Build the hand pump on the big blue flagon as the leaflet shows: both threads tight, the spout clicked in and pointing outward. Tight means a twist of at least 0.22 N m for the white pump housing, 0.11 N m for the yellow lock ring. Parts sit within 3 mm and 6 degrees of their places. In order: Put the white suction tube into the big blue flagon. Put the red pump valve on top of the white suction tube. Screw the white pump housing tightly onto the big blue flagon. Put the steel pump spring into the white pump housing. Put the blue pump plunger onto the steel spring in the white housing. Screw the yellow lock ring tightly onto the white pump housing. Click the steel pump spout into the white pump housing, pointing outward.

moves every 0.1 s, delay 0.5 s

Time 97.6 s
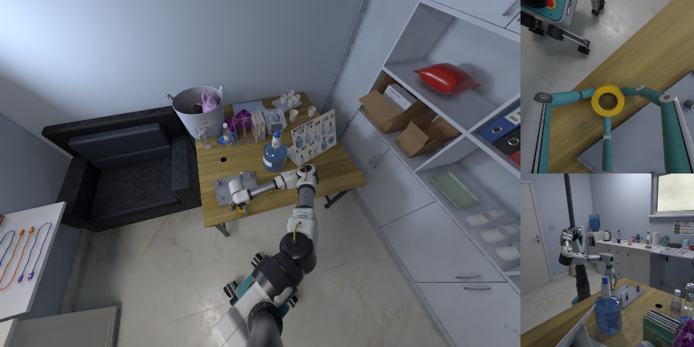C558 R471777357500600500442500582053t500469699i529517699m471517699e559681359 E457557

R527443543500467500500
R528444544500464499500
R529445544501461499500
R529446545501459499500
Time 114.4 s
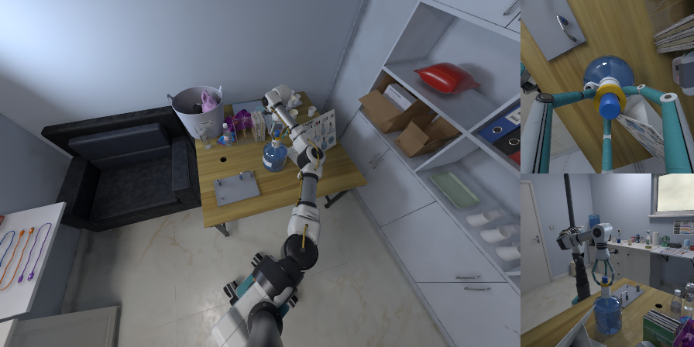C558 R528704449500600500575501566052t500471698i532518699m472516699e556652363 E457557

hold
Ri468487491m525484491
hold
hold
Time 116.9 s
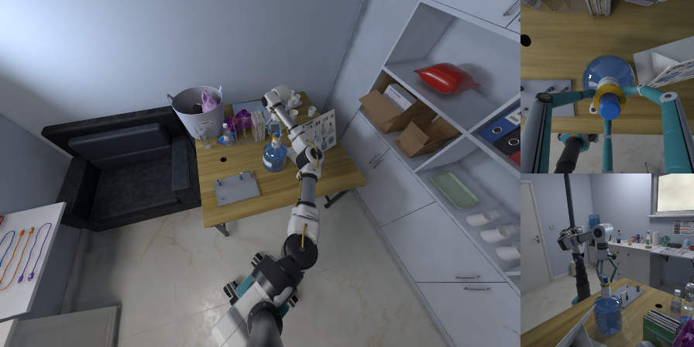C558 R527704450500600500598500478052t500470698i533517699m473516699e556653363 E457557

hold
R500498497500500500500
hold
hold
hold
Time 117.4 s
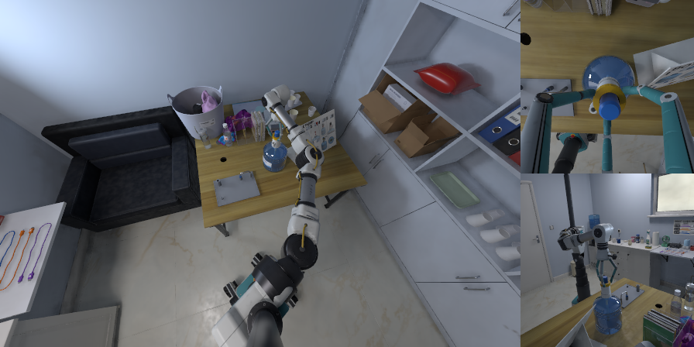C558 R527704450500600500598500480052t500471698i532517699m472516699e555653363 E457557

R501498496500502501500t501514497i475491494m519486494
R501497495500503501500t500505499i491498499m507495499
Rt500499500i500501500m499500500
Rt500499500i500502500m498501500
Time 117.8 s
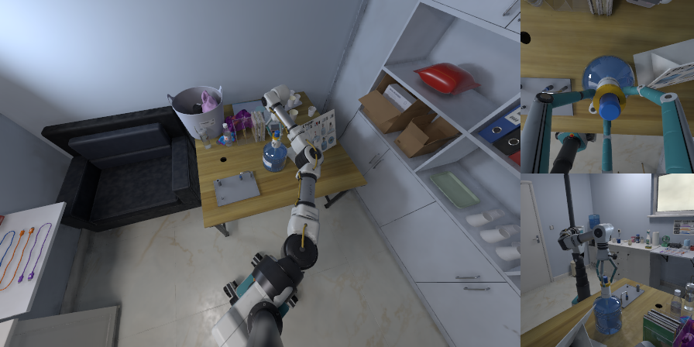C558 R527704450501600500598499481052t500471698i532518699m472516699e555653363 E457557

Rt500499500i500502500m498501500
R500496497t500499500i500502500m498501500
R500487497501499500500t500494500i503503500m495503500
R498475496501496500500t500495500i502502500m497502500
R493462493500488501500t500496500i501501500m498501500
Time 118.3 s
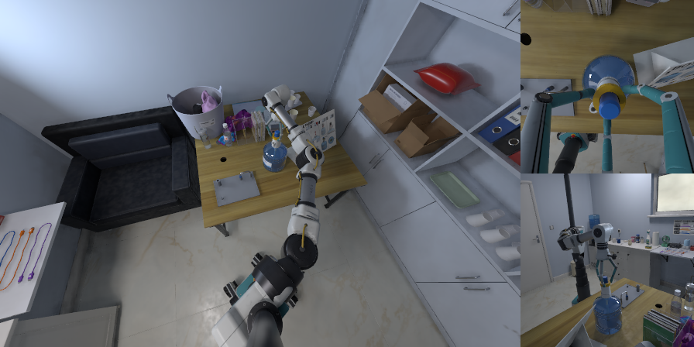C558 R527704450500600500598500479056t500468699i534517699m471517699e555653363 E457557

R486456489499480502500t500501501i497499500m502499500
R475466483500473503500i496498500
R466484477500468503500t500504500i496498500m504498500
R460505472500463504500t500504500i496497500e509508499
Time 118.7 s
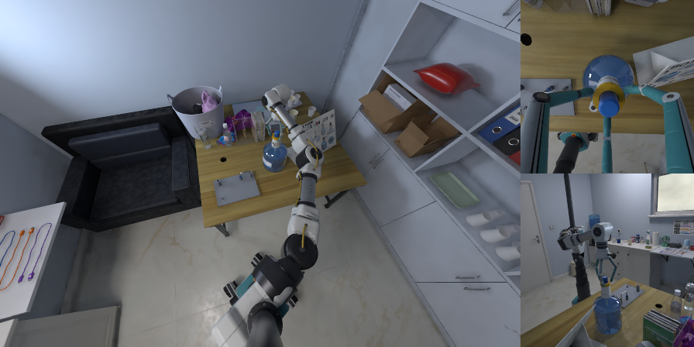C558 R527701450500600500598500480066t500463699i537521699m467519699e555652363 E457557

R458519472500459505500t500505500i496497500m504498500e511511498
R460527473501456506500t500504500i496498500m503498500
R463530475502455506500t500505500i495498500m504498500
R466532477502455506500i495498500m504498500
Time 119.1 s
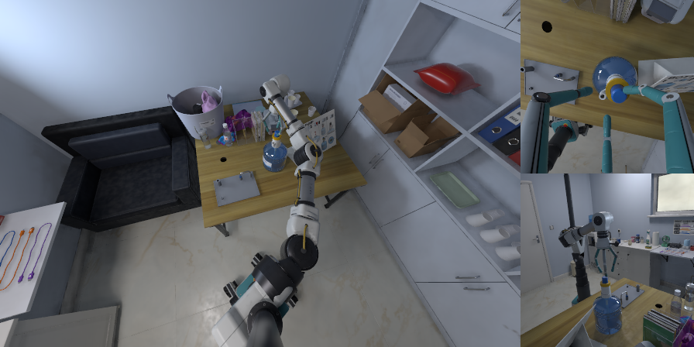C558 R520689445497600500599503510061t500464700i533519699m469518699e553648363 E457557

R467533478502456506500t500505500i496497500m504498500
R469534479503456506500i496497500m504498500
R470535479504456507500t500503499i496497499m503498499
R472535480505456507500t500510497i487493496m512493496
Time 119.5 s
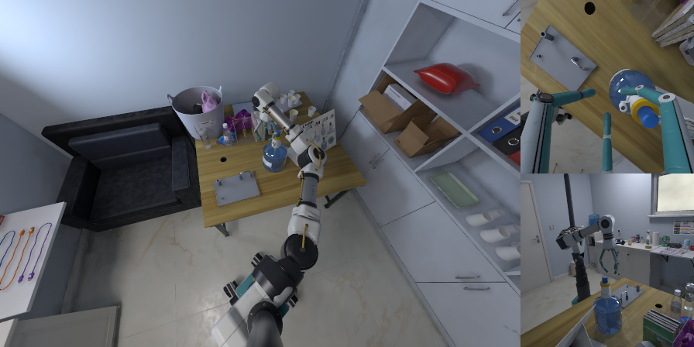C558 R507696437493600498585507553051t500469699i529517700m473516699e557651363 E457557

R471537480505456507500t500503500i497498500m503498500
R471539481506456507500t500502500i497498500m503498500e502513498
R470541480507456508500t500508499i490495498m509494498
R470544480508456508500t500501500i498499500m501499500
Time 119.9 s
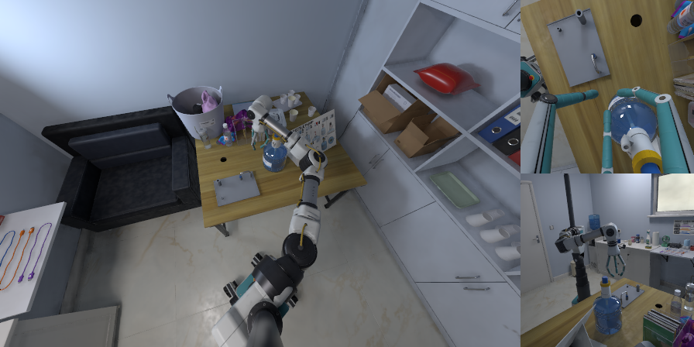C558 R493710429487599496538509592038t500475699i523513699m478513699e561659362 E457557

R469548479508456508500t500496502i505503502m495503502
R470553480508459507500t500493502
R472554481507464506500
R481546486505475505500
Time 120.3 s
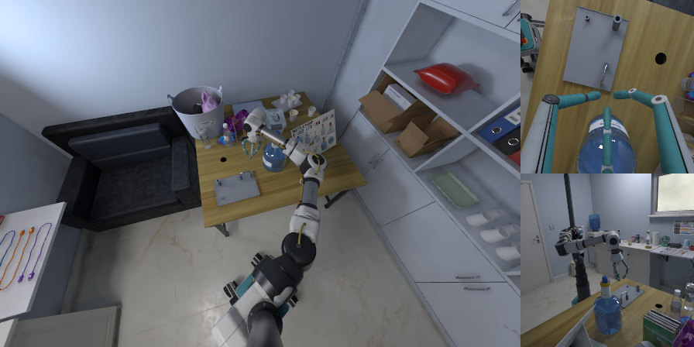C558 R484723423482598494490504599025t500481698i516509698m484509698e561662362 E457557

R489535492503485503500
R497520496502494502500
hold
R500501498
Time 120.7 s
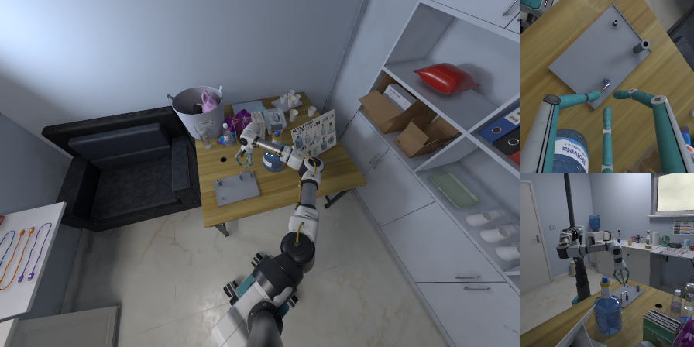C558 R472743416476597492438491578029t500479700i518511699m482510699e559671361 E457557

hold
hold
hold
hold
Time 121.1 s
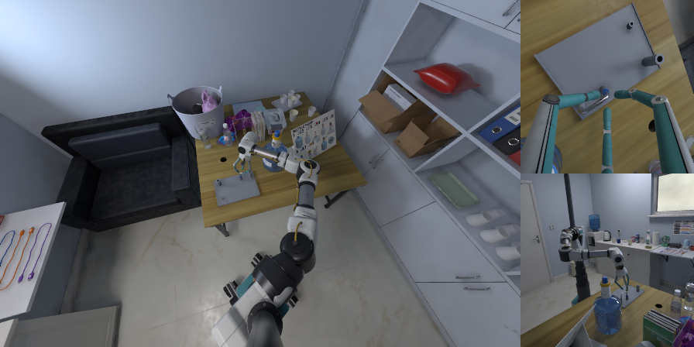C558 R469753414475596491428487568030t500478700i518511699m482511699e559674361 E457557

R500499500
hold
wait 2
R497506498501500499500
R495514498e491504502
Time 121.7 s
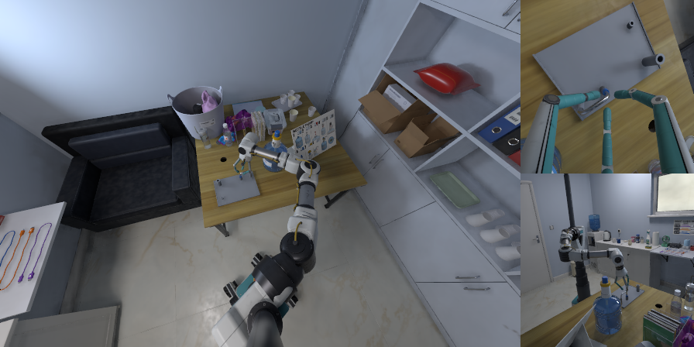C558 R469753414474596492428487569030t500478700i518511699m482511699e558675361 E457557

R493520497
R494519498
R496513497
hold
R499500498
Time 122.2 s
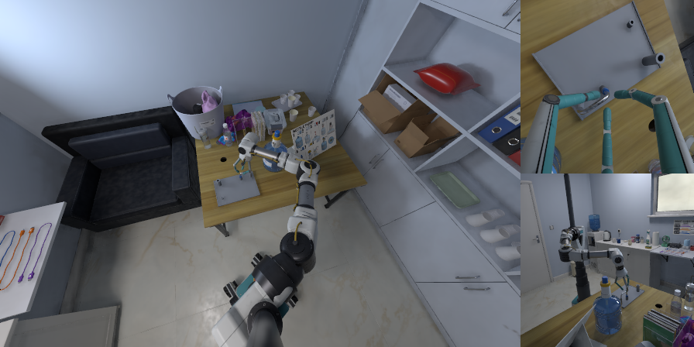C558 R469754414475596492428487569030t500478700i518511699m482511699e558675361 E457557

hold
R500498499500499499500t500503500i498499500m502499500
Rt500505500i496498500m503498500
Rt500505500i496498500m503498500
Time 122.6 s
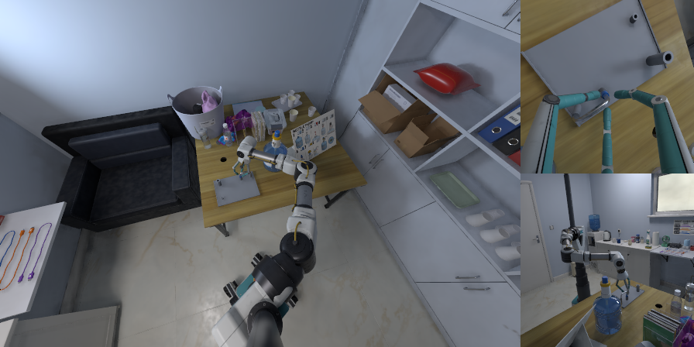C558 R467761414475597492428487568030t500478700i518511699m482511699e555677361 E457557

Rt500505500i496498500m503498500
Rt500505500i496498500m503498500
Rt500505500i496497500m503498500
Rt500505500i496497500m503498500
Rt500505500i496497500m503498500
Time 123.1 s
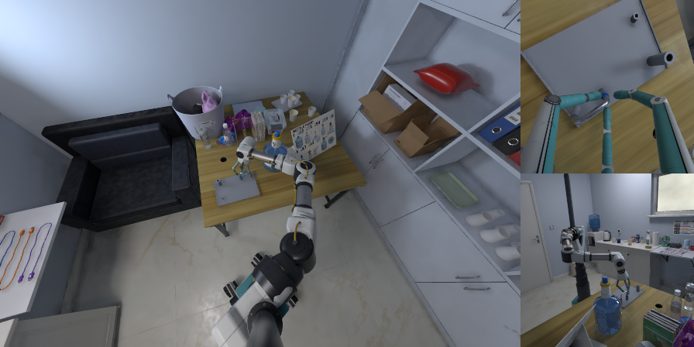C558 R466761414476597492428488568023t500483700i516509699m484509699e555677361 E457557

Rt500505500i496498500m503498500
Rt500501500i496498500m504498500
R500499498t500504498i495497498m504498498
Rt500511495i486492493m513493494
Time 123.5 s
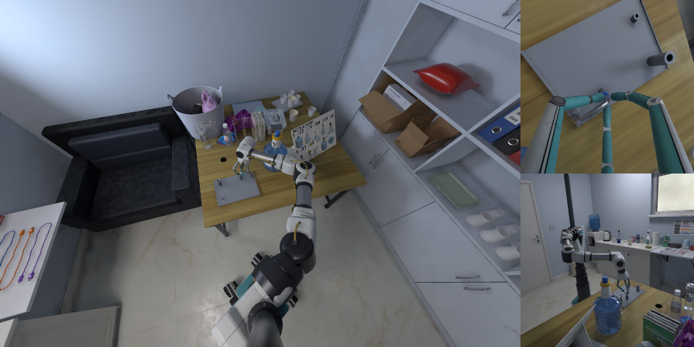C558 R466761414476597492428488568012t500489700i511506699m488507699e555677361 E457557

Rt500518492i478488489m521488490
Rt500518492i477487488m524486489
Rt500517493
Ri478488489
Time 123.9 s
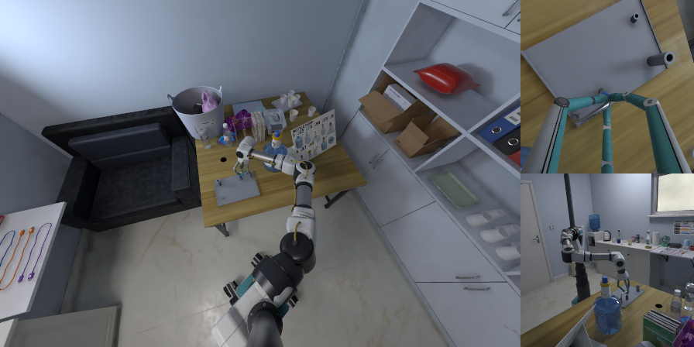C558 R466761414476597492428488568007t500492700i508504700m489506700e555677361 E457557

hold
Ri477489490
hold
hold
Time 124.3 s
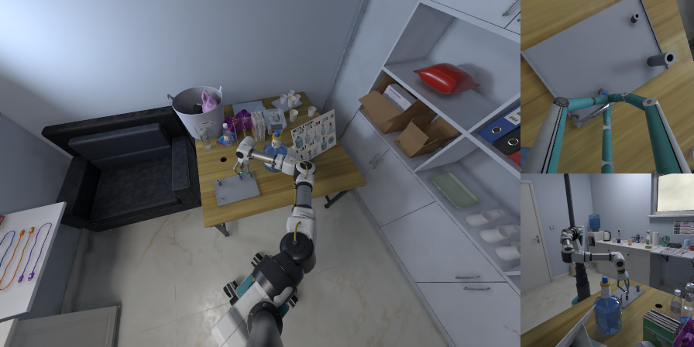C558 R466761414476597492428488568003t500495698i506503699m490506699e555677361 E457557

R500486499500501500500i477490489
R502473500500503500500
R509456503499512498500
R518447505498523495500
R526442510497534493500
R530443512496541492500t500515494i477491489m524486488e511477500
R531448513496544492500
R531453513497545493500
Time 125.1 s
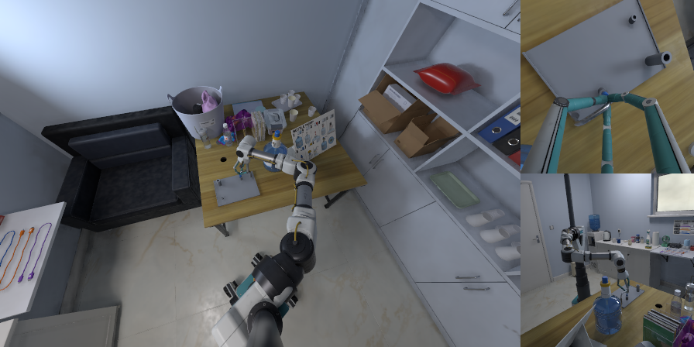C558 R467756414476597493429488570003t500495698i506502699m490506699e556675361 E457557

R530457512498546493500
R530459512499547494500
R529460512500547495500i476492489
R529460512502547495500
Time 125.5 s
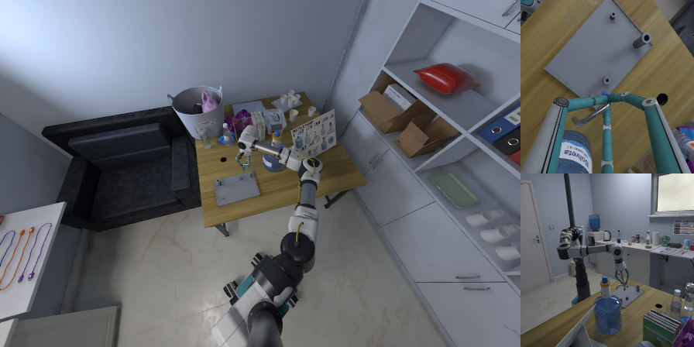C558 R476737419482598498463495593003t500495698i506503699m490505699e561667361 E457557

R529461512503546496500
R530461512503546496500e501488500
R532461513504546498500e502488500
R535460515505547498500t499514495i477490489m526489488e501487500
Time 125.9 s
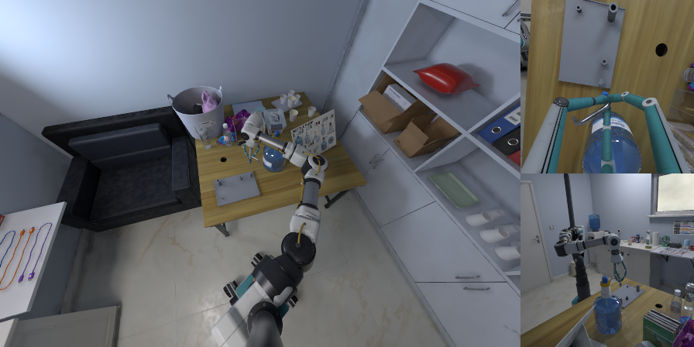C558 R487722424490599503519499598003t500495698i506503699m490505699e564662361 E457557

R539459516506546499500t499513495i479487489m529492488
R541458518507544499500t499509497i483481489m528501490
R540465517506537500500t500511496m522498493
R536475515505528500500i484481490
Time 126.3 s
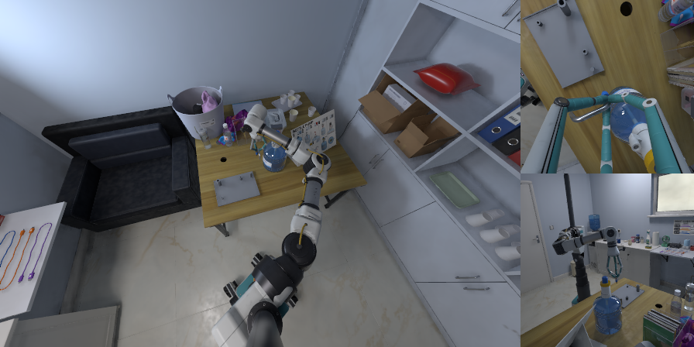C558 R497710429497600509564495577003t500496698i505504699m488504699e565659361 E457557

R525492509504518500500t500509496i488483492m519500494
R514506504502510499500t500506498i491484494m516502496
R504509500
R501505499
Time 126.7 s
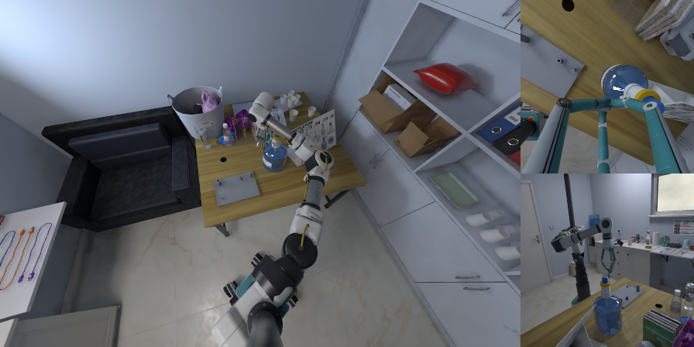C558 R513694437506599516597490524001t500502696i499509697m492494696e566654360 E457557

R500500498501500500500
Rt500507497i490484494m516501495
R500498498
hold
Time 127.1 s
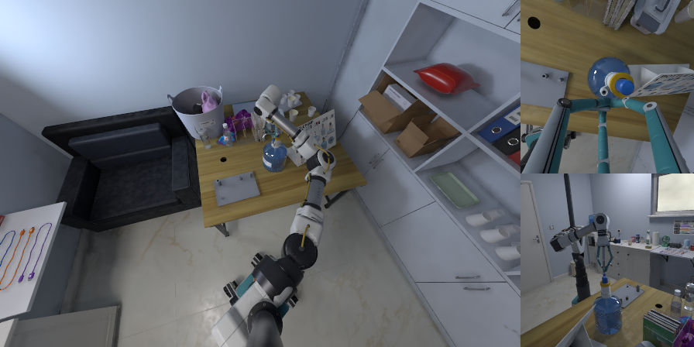C558 R521692441510598517599490502001t500501696i499509698m492494697e567654360 E457557

R499499498500498500500
R499499498501496500500
R499499497503492499500
R498499497504489499500
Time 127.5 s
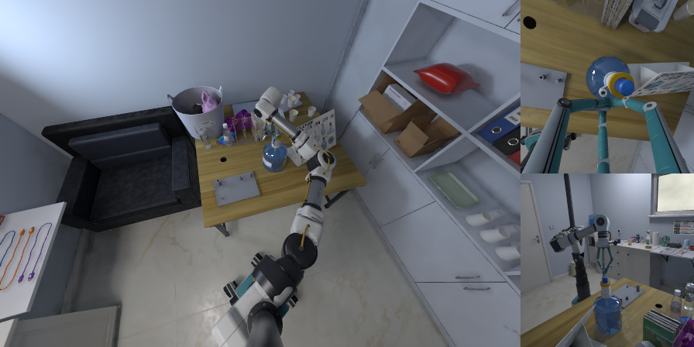C558 R522693441510598518599489501001t500501697i499509698m492494697e568655360 E457557

R498500496505485499500
R498500496506482499500
R499501496506480499500
R499500496507479499500
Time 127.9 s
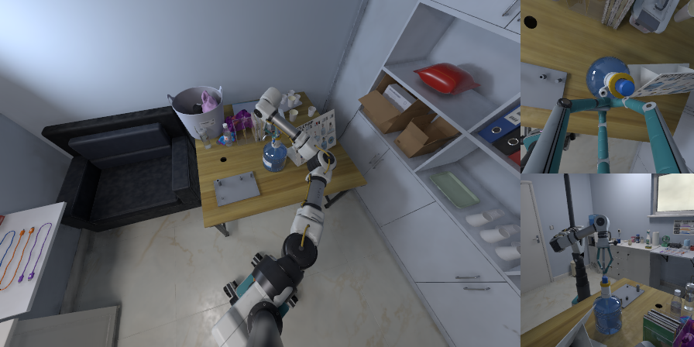C558 R521693441510598518599489503001t500501697i499509698m492494697e568655359 E457557

R499501496507478499500
R499501496507478499500
R499501495507479499500
R500501496506480499500
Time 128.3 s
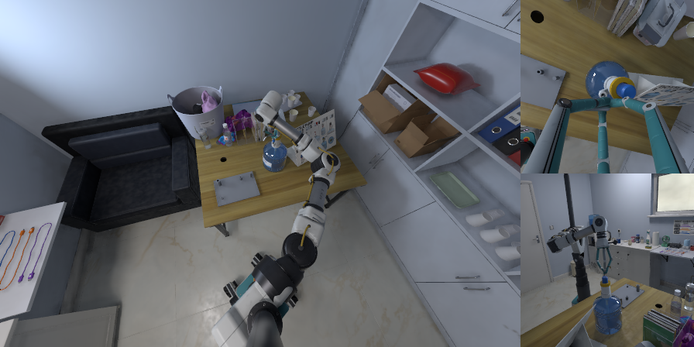C558 R521694441507596527597487522001t500501697i499509698m492494697e575656356 E457557

R501501496506483499500
R501500497505485499500
R500500497504489499500
R500499497502492500500
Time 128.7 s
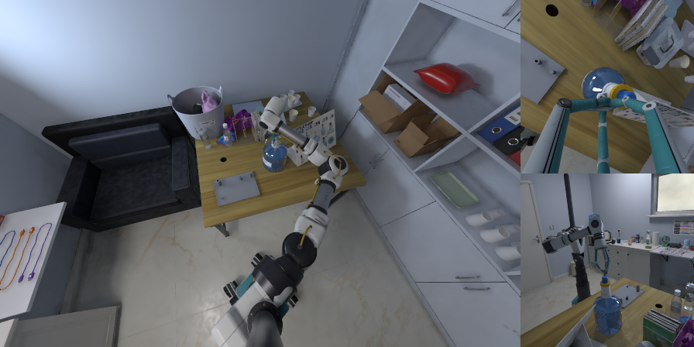C558 R520695441500593536587483546001t500501697i499509698m492494697e583656352 E457557

hold
hold
hold
hold
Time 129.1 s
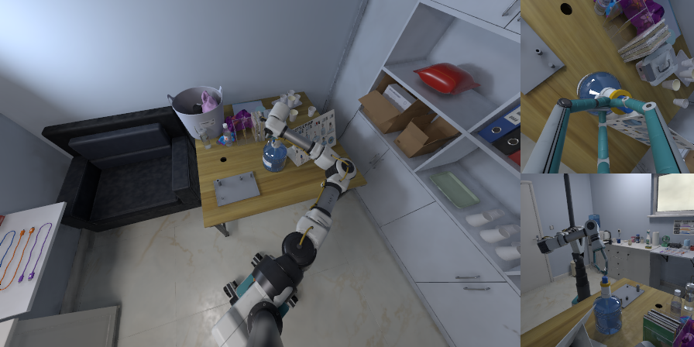C558 R519695440494591541577478560001t500501697i499509698m492494697e587656349 E457557

R500499499501500500500
R500500499502500500500
R501500499503500500500
hold
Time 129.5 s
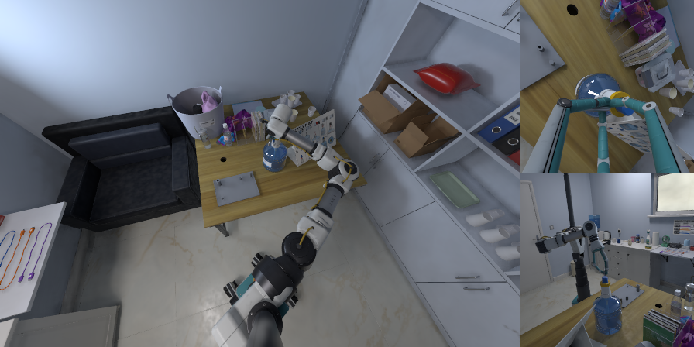C558 R519695440491590542572477565001t500501697i499509698m492494697e589656348 E457557

R500499498
R499501498
R499503498
R500504498
R500504498
